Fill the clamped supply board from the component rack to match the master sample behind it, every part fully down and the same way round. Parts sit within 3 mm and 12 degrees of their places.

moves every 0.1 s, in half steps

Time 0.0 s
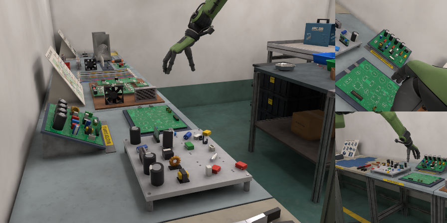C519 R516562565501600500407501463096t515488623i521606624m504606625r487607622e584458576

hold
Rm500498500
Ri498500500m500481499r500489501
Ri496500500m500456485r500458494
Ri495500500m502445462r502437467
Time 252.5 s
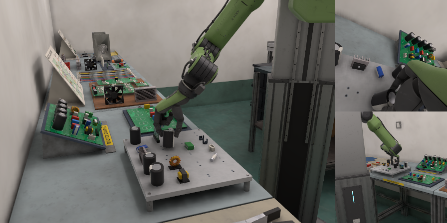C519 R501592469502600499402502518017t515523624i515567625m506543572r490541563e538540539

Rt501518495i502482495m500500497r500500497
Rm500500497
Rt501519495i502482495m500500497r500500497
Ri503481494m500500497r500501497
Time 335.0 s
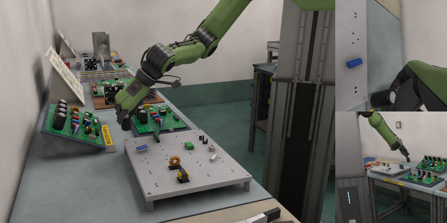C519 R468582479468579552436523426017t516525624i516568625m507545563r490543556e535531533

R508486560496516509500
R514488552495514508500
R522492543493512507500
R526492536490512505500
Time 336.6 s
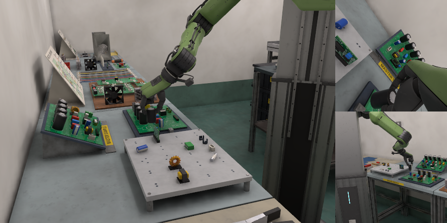C519 R485590516490593534404500472017t517525624i516568625m507545563r490543556e536517572

R474530550501520503500
R477522542501516503500
R483516530501512503500
R487510520502508501500
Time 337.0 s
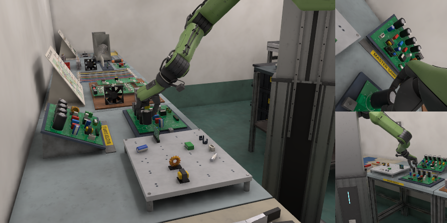C519 R481595524492593535401498483017t517525624i516568625m507545563r490543556e536516573

R495504508502504501500
hold
R500498500
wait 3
R501502498500498500500
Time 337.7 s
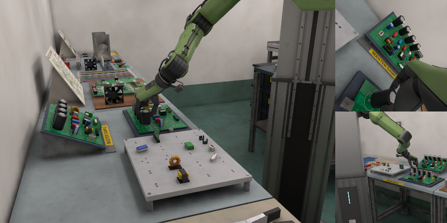C519 R480595525493593536401498484017t517525624i516568625m507545563r490543556e536516572

R499504497501496498500
R499508497501494498500
R501508496501494498500
R502506497501496498500
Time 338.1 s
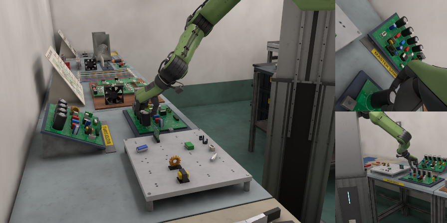C519 R480597524493593536402500480017t517525624i516568625m507545563r490543556e537517572

R501504498503496499500
hold
hold
hold
R502502501
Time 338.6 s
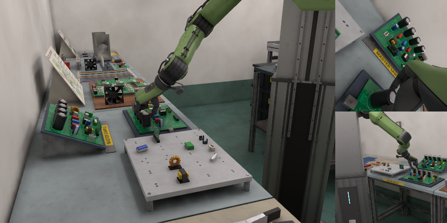C519 R480597524493593537402501479017t517525624i516568625m507545563r490543556e537518572

R502504501
R502506501498502499500
hold
R500504500
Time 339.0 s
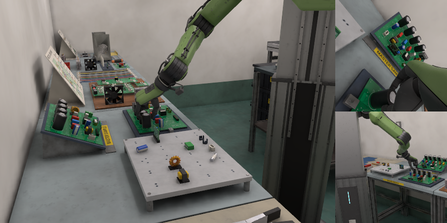C519 R481598524493593536402501479017t517525624i516568625m507545563r490543556e537518572

hold
R503504499
R503504499
R502504501
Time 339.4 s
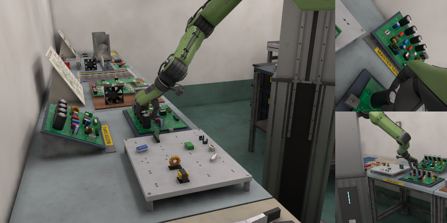C519 R481599524494593536402501480017t517525624i516568625m507545563r490543556e538519571

R500504500
R500504500
hold
hold
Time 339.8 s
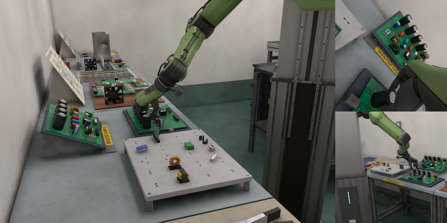C519 R480600524494593536402502480017t517525624i516568625m507545563r490543556e538519571

hold
R502502501
hold
R502504501500500500500
hold
R502506501
Rt502519495i502480494
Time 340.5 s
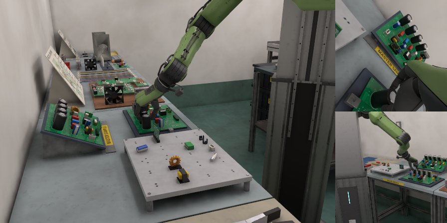C519 R481600524494593536402502479017t516525624i516569625m507545563r490543556e538519571

R500500500
hold
hold
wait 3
R502498501t501516496i502484496
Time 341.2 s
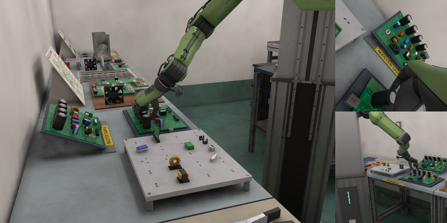C519 R480600524494593536402502479017t516525624i515568625m507545563r490543556e538519571

Rt501506499i501494499
R502496501t500499500i500501500
Rt500498500i500502500
R503490499502500501500t500497500i500503500
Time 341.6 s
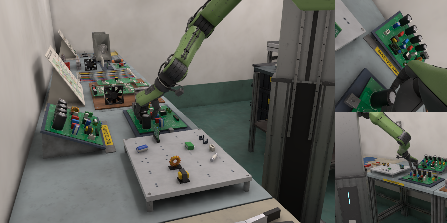C519 R481599524494593536402501479020t517523624i515571625m507545563r490543556e538519572

R501482498503500502500t500496500i500503500
R499472497505500503500t499493500i500507500m500499504r500499504
R499468497507500504500i500505500m500498507r500498506
R501478498m500498508r500497507
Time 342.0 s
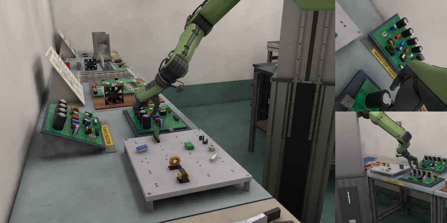C519 R481594524492592539402500479029t516517624i515577625m507544567r490541559e536516572

R500492500t499499500m500500506r500499505
Rm500500504r500500504
hold
R499498497
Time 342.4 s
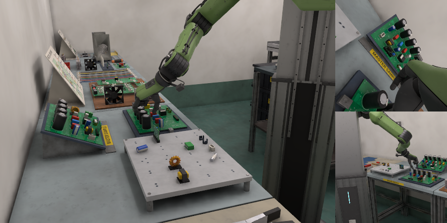C519 R481593524491591540402500479030t515516624i515577625m507543573r490540565e535516572

R497486486499498502500m500500501
R493472471497498505500
R491466451488504507500
R494470436480512506500
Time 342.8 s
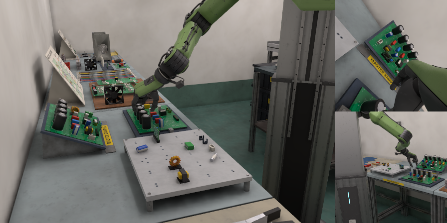C519 R479589519489592537402496480030t515516624i515577625m507543574r490540566e534516571

R499484432475516502500
R503496433471520500500
R506498432469520499500
R505490430469520499500
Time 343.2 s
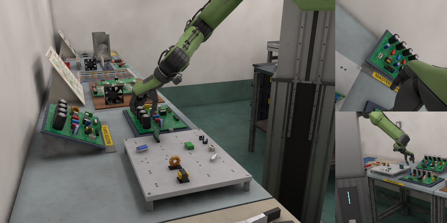C519 R480587504492598519400493494030t515516624i515577625m507543574r490540566e535522564

R505484434474518500500
R505484441477516499500
R504490457484510499500
R503496473489506498500
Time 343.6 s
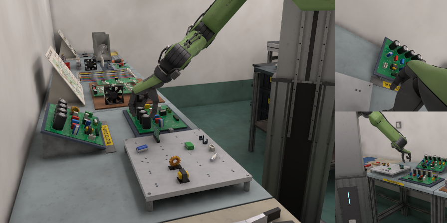C519 R481584491494600503400494506030t515516624i515577625m507543574r490540566e537527557

R503500488494504498500
hold
hold
hold
B500500504
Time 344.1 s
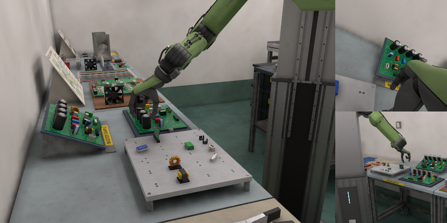C519 R481584489494600501401494509030t515516624i515577625m507543574r490540566e537528556

B500500515
B500500532
R499498497 B500500549
R501498496 B500500562
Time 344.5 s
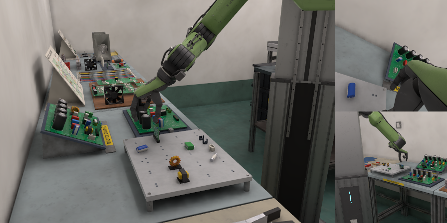C519 R484584477494600500400494500030t515516624i515577625m507543574r490540566e535528548

R501500496 B500500568
B500500571
B500500570
B500500564
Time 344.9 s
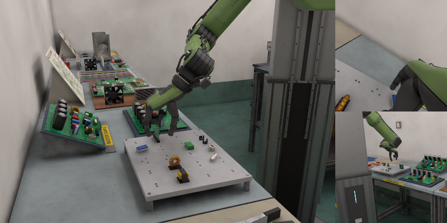C519 R497584448495600499402495480030t515516624i515577625m507543574r490540566e533528528

B500500552
B500500538
B500500521
R499500503
